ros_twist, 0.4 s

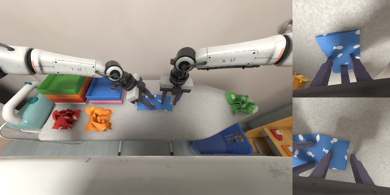R 427 -121 896, 1 2 -100, -6 -100 -2, 54. L 426 -31 898, 0 -58 -81, 100 0 0, 51. Base. Head 0 55. Camera 142 0 1345, 57 0 -82, 0 -100 0

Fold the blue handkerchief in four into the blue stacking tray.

right_twist: {linear: {x: -0.001, y: 0.001, z: -0.004}, angular: {x: 0.00, y: 0.00, z: 0.00}}
right_gripper: {position: 0.054}
left_twist: {linear: {x: 0.000, y: 0.000, z: 0.000}, angular: {x: 0.00, y: 0.00, z: 0.00}}
left_gripper: {position: 0.051}
cmd_vel: {linear: {x: 0.000, y: 0.000}, angular: {z: 0.000}}
head: {pan: 0.00, tilt: 0.00}
